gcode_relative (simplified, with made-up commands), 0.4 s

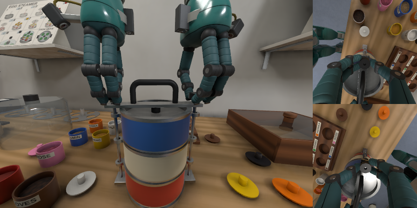R 408 -31 199, -1 -1 -100, -89 -46 1, 17, tips 0 -18 146, 12 17 147, -12 16 147. L 379 122 200, -1 2 -100, 97 24 0, 18, tips 0 19 146, 12 -16 147, -12 -16 147. Base. Head 9 14. Camera 200 14 229, 96 14 -25, 15 -99 0

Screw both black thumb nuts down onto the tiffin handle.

T1 G91 G1 X0.0 Y-2.0 Z0.0 A-0.2 B-0.5 C-46.2 S0.6
T1 M100 (thumb) 0.0 6.1 -2.5
T1 M100 (index) 0.0 -4.5 -1.1
T1 M100 (middle) 0.0 -4.9 -1.6
T2 G91 G1 X-0.2 Y-1.4 Z0.2 A-0.6 B0.6 C-47.1 S1.7
T2 M100 (thumb) 0.0 -6.2 -2.5
T2 M100 (index) 0.0 4.4 -1.6
T2 M100 (middle) 0.0 4.2 -1.2
